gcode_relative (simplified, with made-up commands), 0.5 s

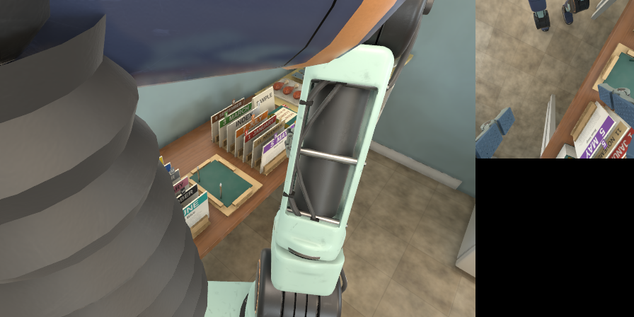R 434 -131 226, 0 0 -100, 0 100 0, 138. Base. Camera -126 88 744, 72 -1 -69, 2 -100 2

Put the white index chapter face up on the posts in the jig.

M100 (base) 5.2 -21.1 1.8
